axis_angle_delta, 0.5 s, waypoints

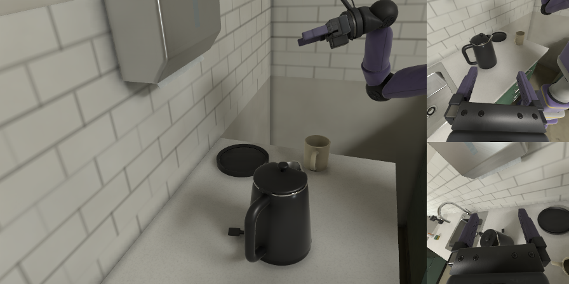R 298 -400 448, 91 -34 -23, -41 -82 -41, 68. L 321 115 324, 6 -97 -22, -97 -1 -23, 68. Camera 780 282 649, -28 -82 -50, -93 36 -8

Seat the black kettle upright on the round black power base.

right position: 0.0 0.0 -1.7
left position: 0.0 0.0 -1.6
